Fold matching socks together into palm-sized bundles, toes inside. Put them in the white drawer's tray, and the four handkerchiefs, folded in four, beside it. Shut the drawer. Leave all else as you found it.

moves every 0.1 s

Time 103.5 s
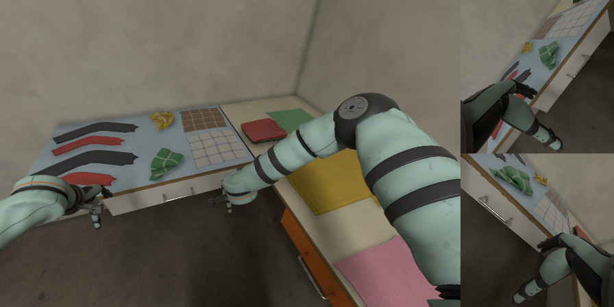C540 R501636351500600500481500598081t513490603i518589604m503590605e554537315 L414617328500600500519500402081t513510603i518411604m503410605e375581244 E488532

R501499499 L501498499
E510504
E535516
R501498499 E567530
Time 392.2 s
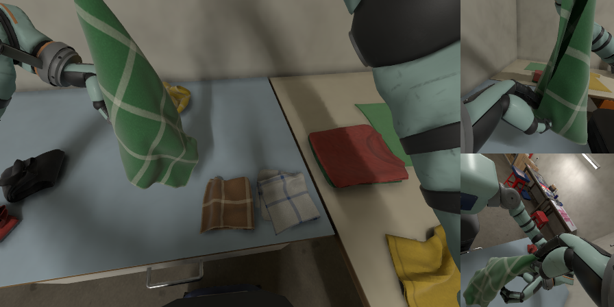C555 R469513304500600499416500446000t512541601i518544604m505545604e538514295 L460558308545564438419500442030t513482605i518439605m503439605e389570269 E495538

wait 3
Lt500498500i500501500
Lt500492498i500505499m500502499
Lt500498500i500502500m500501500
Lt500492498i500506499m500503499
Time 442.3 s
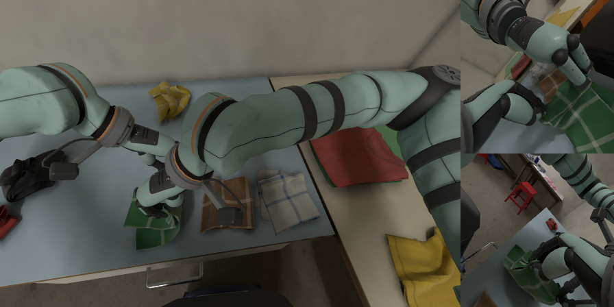C555 R474584278498600499401498487000t511538602i520545604m504547604e568542303 L471584299502600500401502487000t514463603i517452606m505455604e381541266 E495538

R508508500 L508508500
R505504500 L505505499
R502502499 L502501499
L501499499
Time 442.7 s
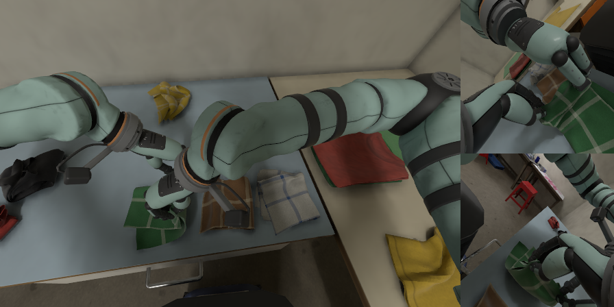C555 R476587278498600499401498486000t511538602i520545604m504547604e570545302 L473587299502600500401502487000t514463603i517452606m505455604e383543267 E495538

hold
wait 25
R500498499 L500498499
R498495499 L498495499
R495492498 L494492498
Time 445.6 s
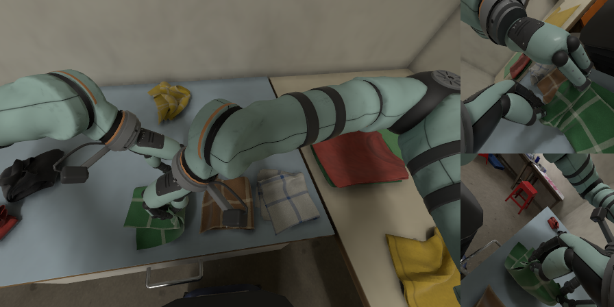C555 R475585278498600499401498486000t511538602i520545604m504547604e569544302 L472586299502600500401502487000t514463603i517452606m505455604e382543267 E495538

R490487497 L490487497
R486482496 L486483496
R484479496 L484479496
R484478496 L484477497
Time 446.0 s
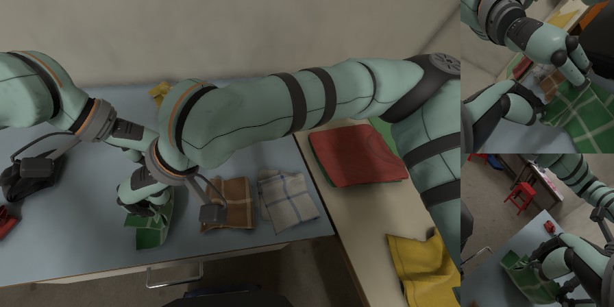C555 R468578277498600499401498486000t511538602i520545604m504547604e563539303 L465578298502600501401502487000t514463603i517452606m505455604e379539262 E495538

R486477497 L487477498
R489477498 L490478499
R493477501 L492477501
R495475503 L494475503
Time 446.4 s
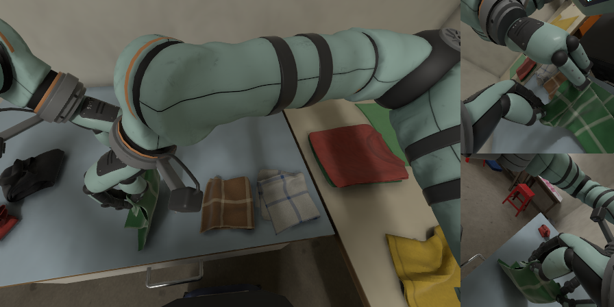C555 R464568278498600499401498487000t511538602i520545604m504547604e558532302 L461568298502600501401502487000t514463603i517452606m505455604e377534257 E495538

R495473506 L496473506
R496473508 L496473508e504489503
R497475510 L496475510
R497478511 L498478511
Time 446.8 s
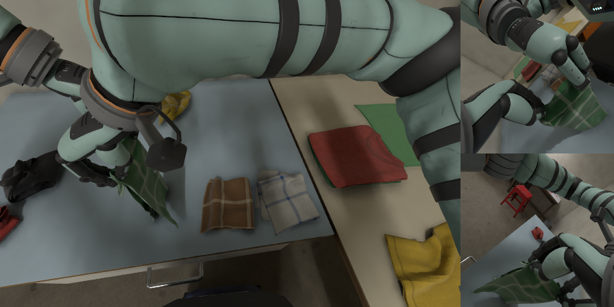C555 R461558282498600499401498486000t511538602i520545604m504547604e556526302 L458558303502600500401502487000t514463603i517452606m505455604e378530258 E495538

R499485512 L499484512
R501490513 L501489513
R503493515 L503494515
R506495517 L506496516
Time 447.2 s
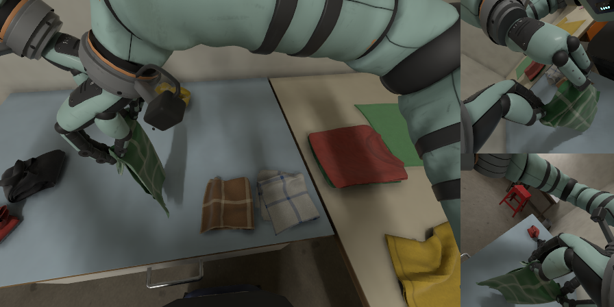C555 R462554289498600499401498486000t511538602i520545604m504547604e556525301 L459554310502600500401502487000t514463603i517452606m505455604e381529262 E495538

R509496519 L509497518
R511497520 L512497521
R513498522 L513497522
R515497522 L514497522
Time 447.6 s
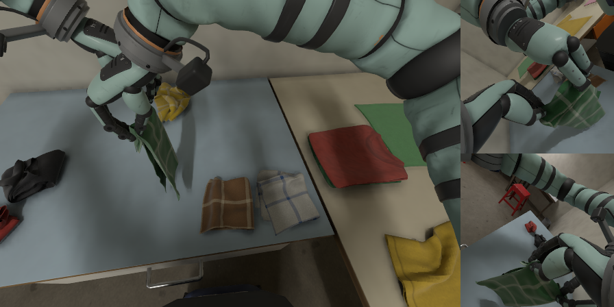C555 R466553299498600499401498486000t511538602i520545604m504547604e560527302 L464554319502600500401502487000t514463603i517452606m505455604e387530270 E495538

R515497522 L515497522
R515498521 L515497521
R515499519 L515498519
R514498518 L514498518
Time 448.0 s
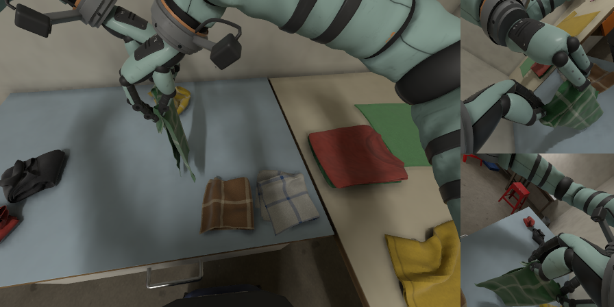C555 R473553308498600499401498486000t511538602i520545604m504547604e565530302 L470553329502600500401502487000t514463603i517452606m505455604e395530278 E495538

R513498517 L513499517
R513500516 L513500515
R514502515 L514501515
R514503515 L514502515
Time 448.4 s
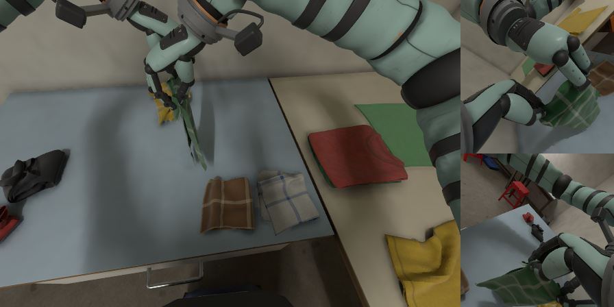C555 R479554316498600499401498486000t511538602i520545604m504547604e568532301 L476554336502600500401502487000t514463603i517452606m505455604e404531283 E495538

R514503515 L514503515
R514503514 L514504514
R512503512 L512504512
R510503510 L510503509
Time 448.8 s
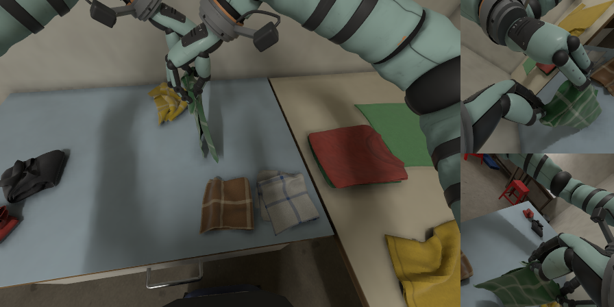C555 R484556322498600499401498486000t511538602i520545604m504547604e571534301 L481556343502600500401502487000t514463603i517452606m505455604e411532288 E495538

R508502507 L507501506
R505501503 L505500504
R502499501
L501499499
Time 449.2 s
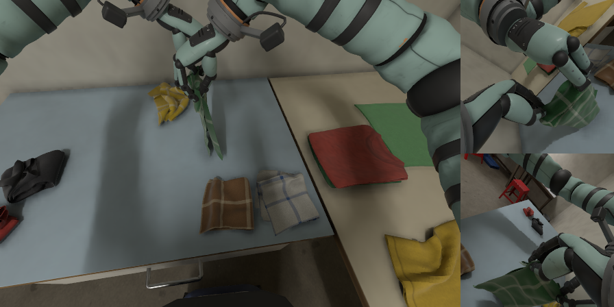C555 R486557324498600499401498486000t511538602i520545604m504547604e573535301 L483557344502600500401502487000t514463603i517452606m505455604e415533289 E495538

hold
R500499498
hold
hold
hold
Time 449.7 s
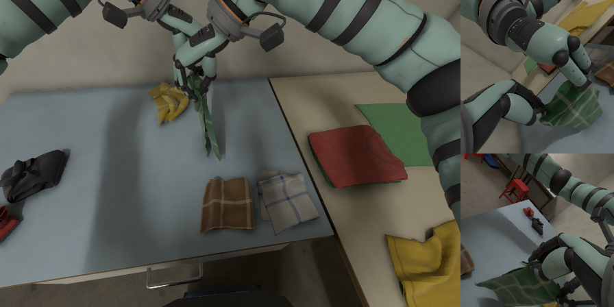C555 R486557324498600499401498486000t511538602i520545604m504547604e573535301 L483557344502600500401502487000t514463603i517452606m505455604e415533289 E495538

hold
hold
hold
hold
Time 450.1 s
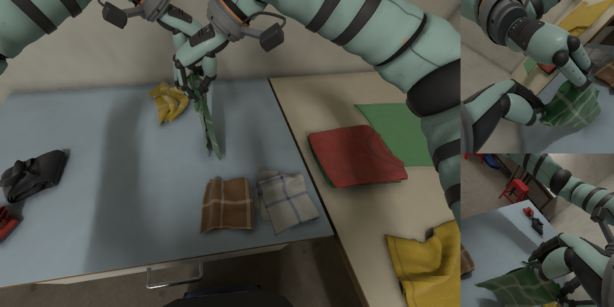C555 R486557324498600499401498486000t511538602i520545604m504547604e573535301 L483557344502600500401502487000t514463603i517452606m505455604e415533289 E495538

hold
hold
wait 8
R497500499 L497500499
R494501499 L494501499
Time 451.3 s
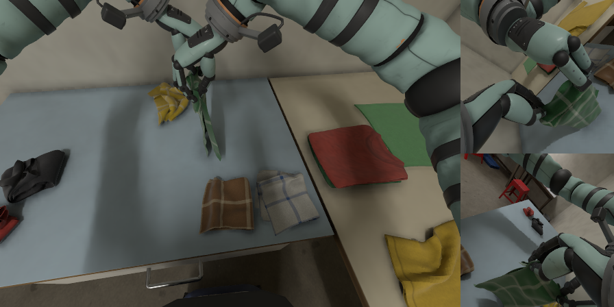C555 R485558324498600499401498486000t511538602i520545604m504547604e572535301 L482558345502600500401502487000t514463603i517452606m505455604e414533289 E495538

R490503499 L490503498
R487504498 L486505498e492502497
R485505498 L484505499
R485506498 L485505498
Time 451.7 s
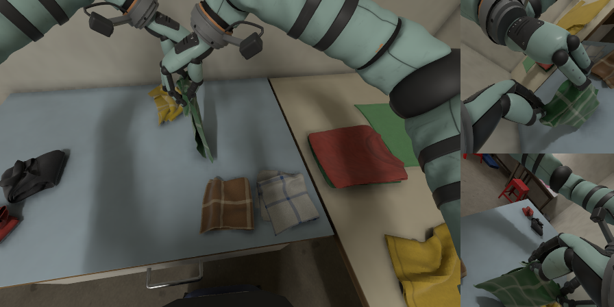C555 R479560324498600499401498486000t511538602i520545604m504547604e568536302 L476560345502600500401502486000t514463603i517452606m505455604e410534287 E495538

R485507498 L485507498
R485508498 L485508498
R484509498 L484508497
R483509497 L484509496
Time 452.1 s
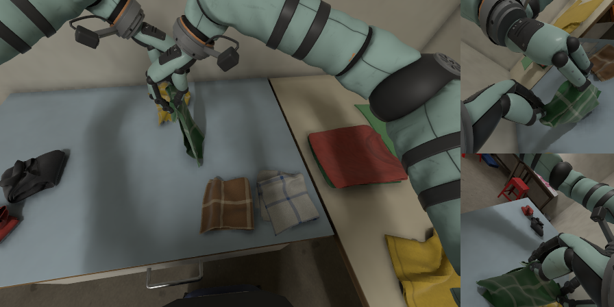C555 R472565323498600499401498486000t511538602i520545604m504547604e562538303 L469565344502600500401502486000t514463603i517452606m505455604e405536285 E495538

R483510496 L483510497
R484511496 L484511497
R485512497 L484511497
R485512497 L485512496
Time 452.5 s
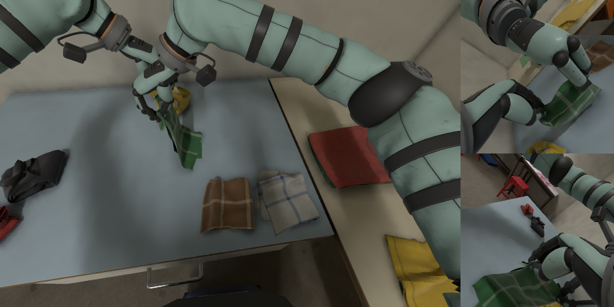C555 R464570323498600499401498486000t511538602i520545604m504547604e555541303 L462570343502600501401502486000t514463603i517452606m505455604e400540282 E495538

R485513496 L485513496
R486513496 L485514497
R486514496 L485515497
R486515497 L486515496
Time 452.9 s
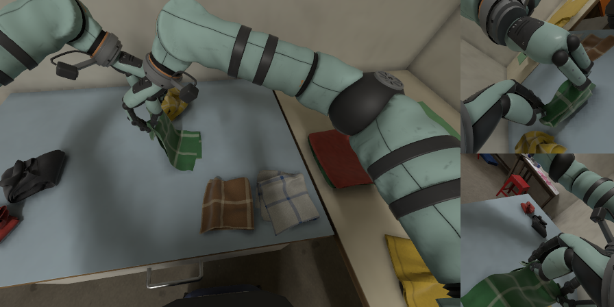C555 R458577322498600499401498486000t511538602i520545604m504547604e549545303 L455577342502600500401502487000t514463603i517452606m505455604e395544279 E495538

R486515497 L486515496
R487515497 L486515497
R487515496 L487515497
R488515497 L488515497
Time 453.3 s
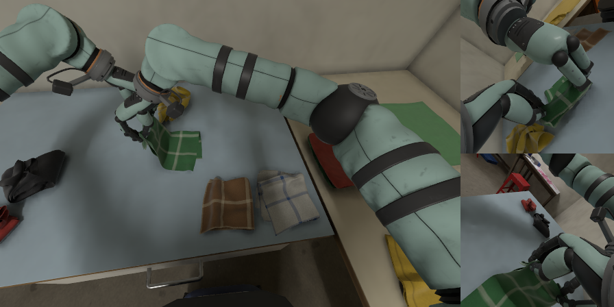C555 R451585321498600499401498486000t511538602i520545604m504547604e544549302 L448585341502600500401502486000t514463603i517452606m505455604e392548276 E495538

R488515497 L488515497
R488515497 L489515497e496506497
R489516497 L489515497
R490516497 L489516497
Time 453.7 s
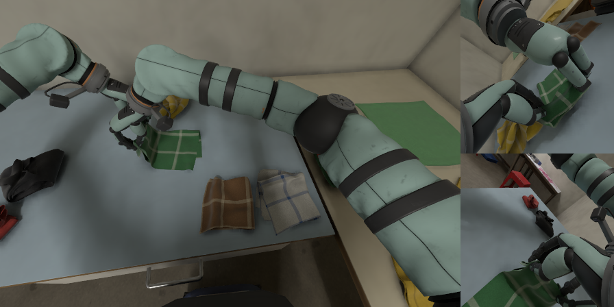C555 R446592320498600499401498486000t511538602i520545604m504547604e538553300 L443592340502600500401502487000t514463603i517452606m505455604e389550273 E495538

R490515497 L490515497
R491514497 L491514497
R492513497e489505495 L492513498
R494512497 L493513498
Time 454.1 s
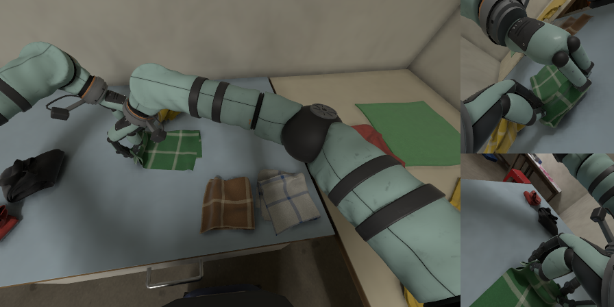C555 R441599319498600499401498486000t511538602i520545604m504547604e533556298 L438599340502600500401502486000t514463603i517452606m505455604e387554272 E495538

R495512498 L494512498
R495512498 L495512498
R495511498 L496510498
R496509498 L496509498
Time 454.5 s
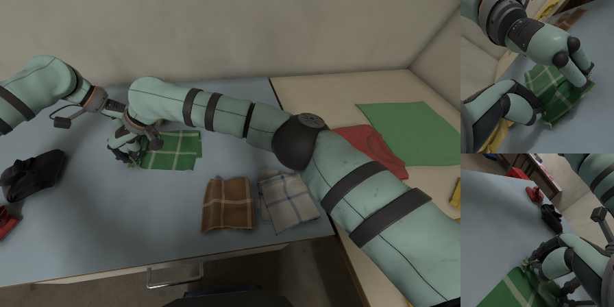C555 R438605319498600499401498486000t511538602i520545604m504547604e530559297 L436605339502600500401502487000t514463603i517452606m505455604e387557270 E495538

R498506498 L497507499
R499504498 L499504499
L500501499
hold
hold
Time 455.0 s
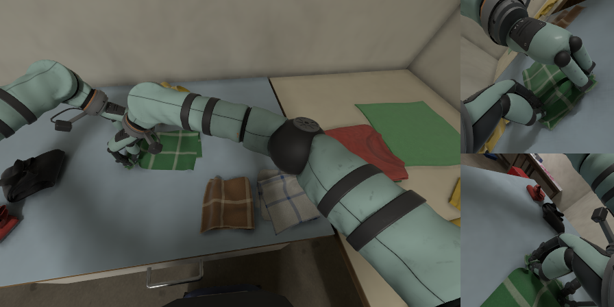C555 R438607319498600499401498486000t511538602i520545604m504547604e528561296 L435607340502600500401502487000t514463603i517452605m505455604e387558270 E495538

R501500499t505521489i497484493 L500501499
R501501499t504516492i497488495m500493497 L500502498t502480490i499518492m499506497
Rt503513495i498490496m500494498 L501503498t500494497i500509497m499502499
Rt504510496i499491496m500495498 Lt498504501i500502500m499498501
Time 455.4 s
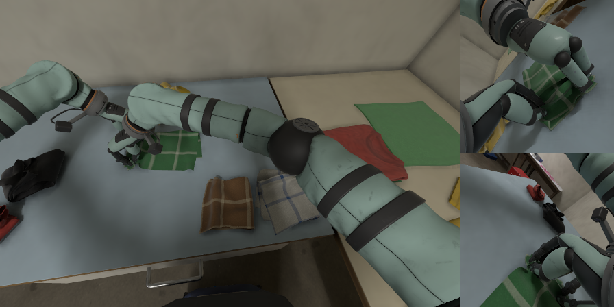C555 R437607319498600499401498486000t510537602i518546604m504547604e528561296 L435607340502600501401503486000t516464603i520453605m504455604e386558271 E495538

Rt503508498i499493498m500496499 L500502499t497505501i498500500
Rt503506498i499495498m500497499 Lt497505501i498500500m500497501
Rt503504499 Lt498505501i499499500m500497501
Rt503503499i499497498m500498499 Lt498506501i499498500m500496501
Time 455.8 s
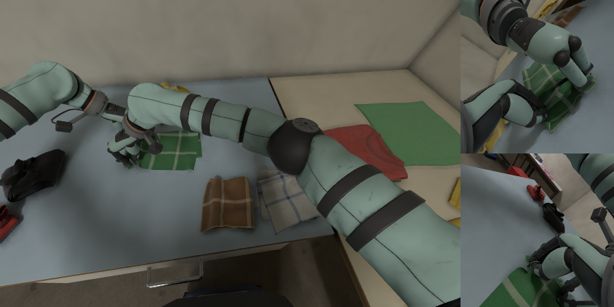C555 R437607319498600499401498486000t510536603i518546605m504547605e528561296 L435607340502600500401502486002t513468604i518453605m504453605e386559271 E495538

R500501500t503498501i499500500m499500500 L499501499t498506501i499497500m500496501
R499501500t502492502i500504501m499503501 L498501499t498509501i499494500m500493501
R499500499 L497501499t499507501i500496500m500495501
R499500499t502489502i500507501m500507501 L497502499t499511500i500493499m500492500
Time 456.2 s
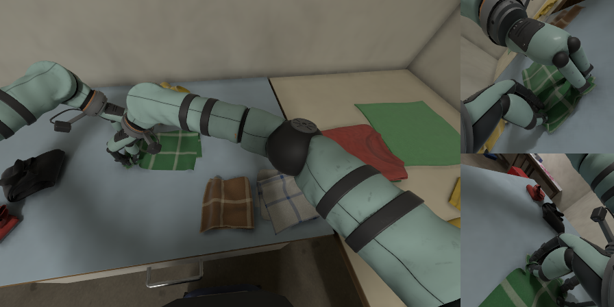C555 R437607319498600499401498487003t511533604i518548605m503548605e527561296 L434607340502600501401502486010t512471604i517449605m504449605e386558270 E495538

R499501499t502492501i500505500m500504500 L498502499t499509501
R499501499t502489501i500509500m501508500 L498501499t500513501i500492500m499491500
R500501499t502491501i500505500m501504500 L497501499t500513501i501494500m499492500
R500501499t502488501i500508500m501508500 L497501499t500514501i501497501m500492500
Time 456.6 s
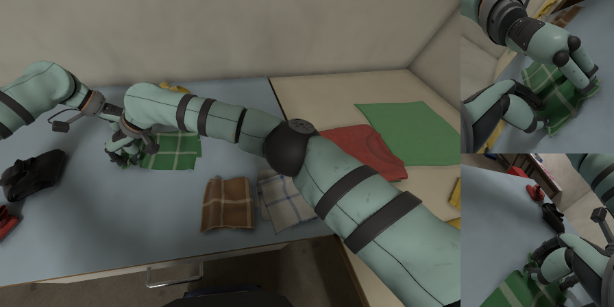C555 R436607319498600499401498487016t513526604i518555605m504555605e526561295 L433607340502600501401502486024t512477604i517441605m503441605e386558270 E495538

R499501499t502489501i500506500 L498502498t500514500m500493500
Rt502487501i500507500m500507500 L498502498t501512500i500499500m500498500
R500501499t501487500i500504500m499502500 L497502499t501512500i500497500
R499501499t501488500i500500501 L497501499m500502500
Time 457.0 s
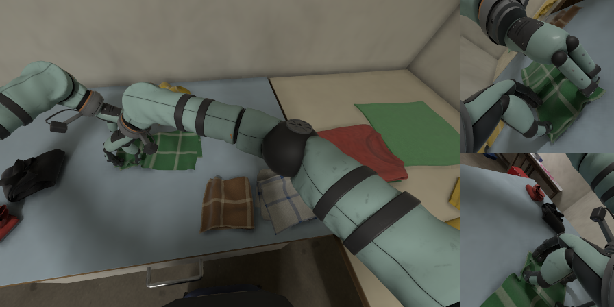C555 R435607319498600500401498486031t514519604i518562605m504561605e525561295 L432607339502600501401502486036t512487604i518440605m503436605e386558270 E495538

R499501499t501488500i500500501m499500500 L498501499t501510500i500496500m501499500
R500501499m500501500 L498501499m501498501
R500501499t500494501i500501500 L497501499t500506500i500498500
Rt499501500i500497499m500499500 Lt500499501i500502500m500501500
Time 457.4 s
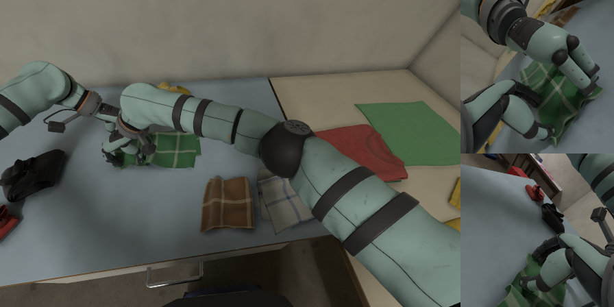C555 R434607318498600499401498486039t514509604i518560606m503561605e524560294 L431607339502600500401502486044t514492604i518436605m504435605e385558269 E495538

Rt500511500i500494499m500497500 Lt500489500i500506499m500503499
Rt500518498i500490498m500495499 Lt500481498i500511498m500506498
Rt501523496i500488497m500494498 Lt500479497i500511498m500506499
Rt501516497i500492498m500495499 Lt500486498i500507499
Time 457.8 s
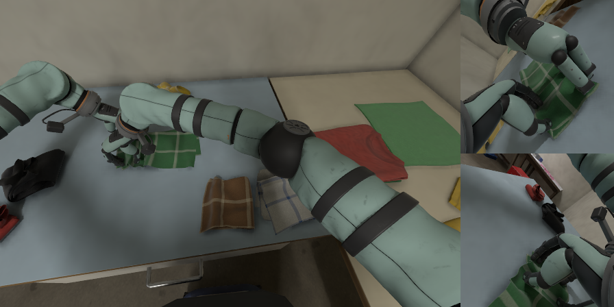C555 R434607318498600500401498487019t513523603i518551604m503557604e524560294 L430607339502600500401502486023t513478603i518445604m504440604e385558269 E495538

R501497499t500506499i500497499 L501497499t500496499i500503500m500504500
R501488499t499498501i500501501m500499501 L501489498t500502501i500500501m500503501
R502482499t499496502 L502482498t500504501i500499501
R503481498500502500500t499494502i500506502m500503501 L502481498500499500500t500506502i500495501m500498501
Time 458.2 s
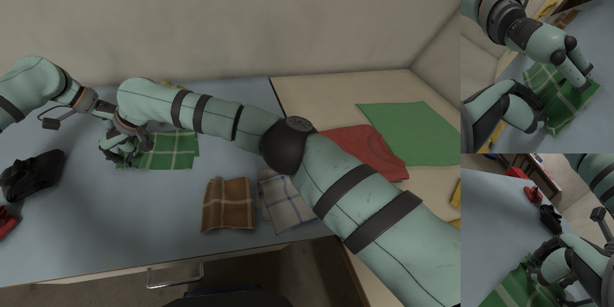C555 R434603318498600500401498487012t513528602i518549604m503554604e525558294 L431604339502600500401502486016t513475603i518448604m504444605e385556268 E495538

R505483498500504500500t499492502i500509502m500505501 L501483498500498500500t499508501i500492501m500494500
R509486499500506500500t500492501i500510501m500506501 L499486497500496500500t499508501i500491501m500493500
R514489499500509500500t500495501i500506501m500503501 L498489495500494500500t500504501i500495501m500497500
R520490498500511500500 L497490494500493500500t500502501
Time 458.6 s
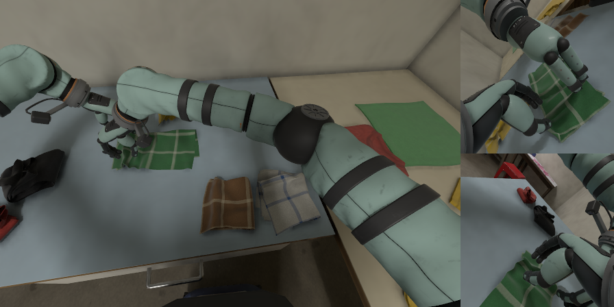C555 R438598318498600500400498496027t513520604i518559605m503559605e531555298 L430598338502600501402502480031t513482604i518439605m504438605e383553266 E495538

R524490497500512500500t500501500i500499500m500499500 L497490493500492500500t500497500i500501500m499500500
R526491497500512500500t500501500i500499500e528488509 L497491492500492500500t500492499i500504499m500501500
R526492498499512500500t500502500i500498500m500498500e527487507 L496492491500492500500t500499500i500501500
R526493498499513500500i500499500 L496493491500491500500t500495499i500503499
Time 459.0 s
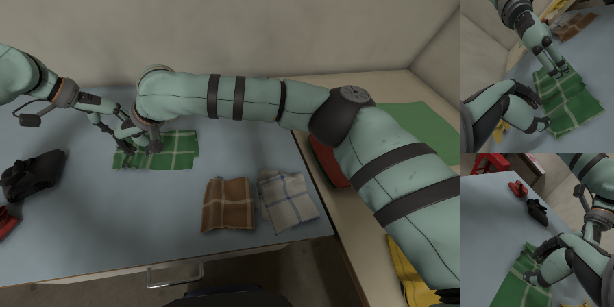C555 R448594318498600500401498515026t513520604i518558606m503559605e545549302 L428595335502600501405502468025t513478604i518441605m504439605e378550261 E495538

R525494498500512500500i500499500m500499500 L496494492499491500500t500501500i500500501
R522494498500511500500t500506499i500496499m500498499 L497494493500493500500t500499500i500501500
R518496498499510499500t500501500i500499500m500499500 L498495494500494500500t501491498i500506499m500503499e496493494
R513497498499509499500t500505499i500496499m500498499 L499497496500494500500t500499501i500503500m500504501
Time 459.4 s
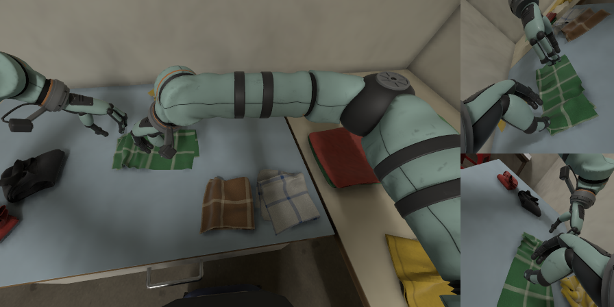C555 R458592317498600501405498532020t513524604i518556605m503557605e554545303 L426593332501600501410502457023t513477604i518443605m504440605e375547257 E495538

R508497499500506500500t500499500i500500501m500499500 L499498497500496500500
R504498499500503500500t500503500i500498500 L500498498t500499500i500501500m499500500
R501499499t500499500i500501500 L501498499t500502500i500499500m500502500
Lt500501500
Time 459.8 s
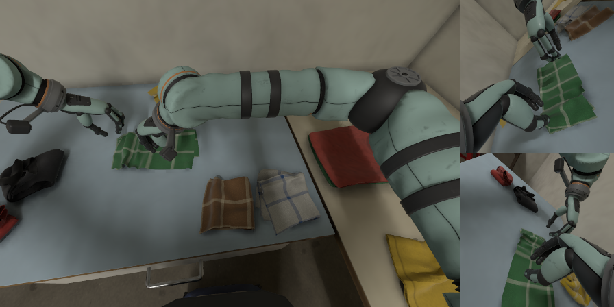C555 R459592317498600500408498538018t513525604i518554605m503556605e556544303 L426592331502600501411502454018t513475604i518445605m503443605e375546255 E495538

Rt500498500i500501500 Li500499500
R502499499500498500500t500497500i500503500m500502500 L502499497501500498500
R504500499500495500500 L502500494502501496500
R507503499500491500500t500496500i500504500m500504500 L503501489503502493500
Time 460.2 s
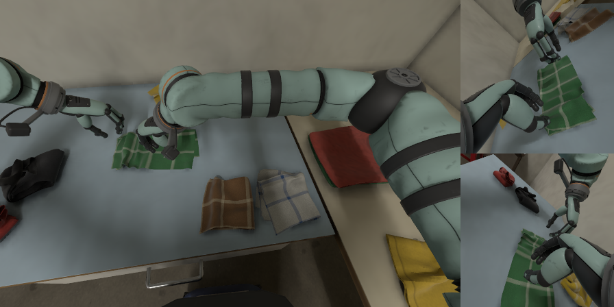C555 R460592317498600500406498535022t513522604i518557605m503557605e556544303 L426592330505600502411505455020t513477604i518444605m504445605e374546254 E495538

R511505499500489500500 L505503484504502491500
R513507499500488501500t500495500i500504500m500504500 L506505481505503490500
R514509499500487501500 L507507479505503489500
R514511499500487500500t500495500i500504500m500504500 L506508480505503489500
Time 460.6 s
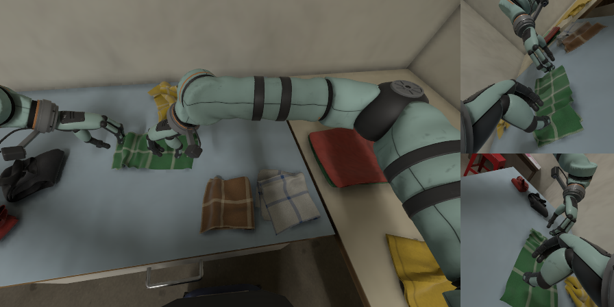C555 R465596317497600500401497517031t513518604i518561605m503561605e562549303 L429595323520598509411522459020t513477604i518444605m504445605e370548245 E495538

R511511499500488500500 L505508484504503490500
R508510499500491500500i500503500m500503500 L503509488503502493500
R505511499500495500500 L502510493502501495500
R502511499500497500500 L502510497
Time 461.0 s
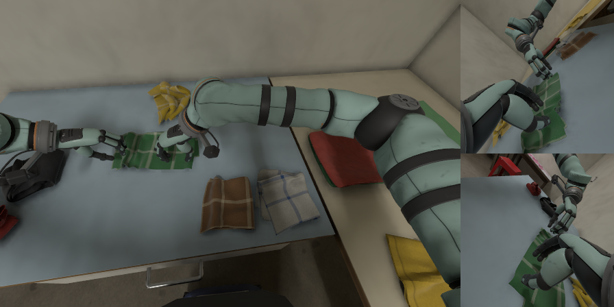C555 R468602317497600500400497503037t512515604i518564605m503564605e564555302 L430600318531594513413534463020t513477604i518444605m504445605e368553240 E495538

R501510499 L502511499
R501510499 L501510499500501500500
R501508499 L501508499
R501506499 L501506499
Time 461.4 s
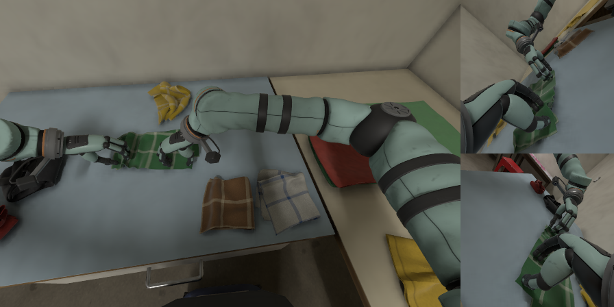C555 R468606317498600500400498502038t512515604i518565605m503565605e564558302 L431605318532594513413535464020t513477604i518444605m504445605e368556240 E495538

R501504499 L501504499
R501503499 L501502499
Rt501499501
R501503500 L501502500t500503501
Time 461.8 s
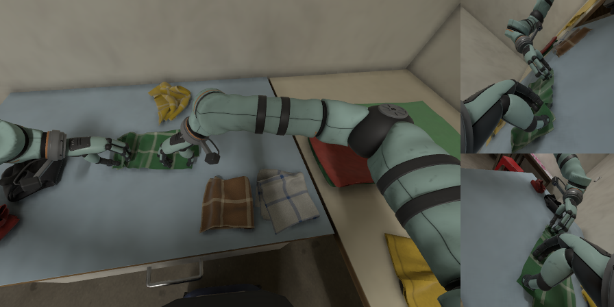C555 R468607317498600500400498502038t512515604i518565605m503565605e563559303 L430606319532594513413534464017t512474604i518444605m504445605e368557241 E495538

hold
Lt500504501
Rt501501500i500499500 L501501500t500505501
Rt501509499i500494500m500497500 Lt501506502
R502503500t502516497i500490498m500495499
Rt502519496i500488498m500494499 Lt501507502
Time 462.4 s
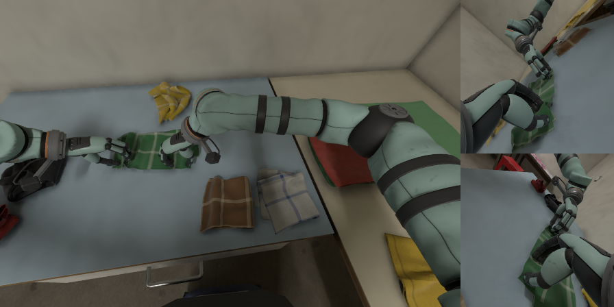C555 R468607317498600500400498502025t513523603i518558604m503562605e563558303 L430606319532594513413534464017t513474604i518444605m504445605e368557241 E495538

R501503499t502521495i499488497m500492498
Rt501511497m500494499 Lt500508501
Rt500501500i500497500m500496500
Rt499495502i500501501m500499501 Lt500509501
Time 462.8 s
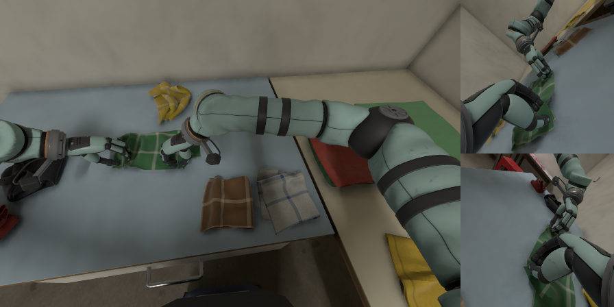C555 R468608317497600500400497502005t514535600i517551603m503555603e564559302 L430606319532594513413534464017t513475604i518444605m504445605e368557241 E495538

Rt499494503
R502501499t499494502i500502501m500501501 Lt500509501
Rt499492503i501504502 Lt499510501
R503501500t499490503i501505502m500501502
Rt500494503i501503502
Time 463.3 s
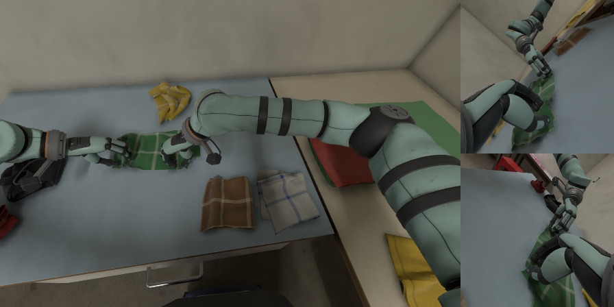C555 R469607317497600500400497502012t513529603i518553604m503555604e564559302 L430606319532594513413534464018t513475604i518444605m504445605e368557241 E495538

R502502499t500498501m500501500 Lt499510502
R502503499t501506499i500496499m500498499 Lt500510502
Rt501509498i499493498m500496499 Lt500511502
hold
